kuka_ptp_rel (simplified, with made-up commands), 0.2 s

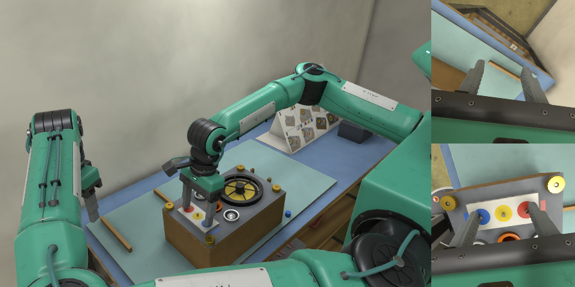R joints 103 -8 -97 83 -76 73 -1, 484 232 151, 0 18 -98, 100 -1 0, 76. L joints 110 63 -100 88 99 -99 -42, 603 464 222, 0 -1 -100, 92 40 0, 56. Torso joints 546. Base. Camera 15 618 716, 62 -59 -51, -69 -72 0

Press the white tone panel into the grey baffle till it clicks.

R: PTP_REL {A1 -0.15, A2 -0.06, A3 -0.05, A4 -0.19, A5 0.14, A6 0.06, A7 -0.07}
R: GRIP(91.1)
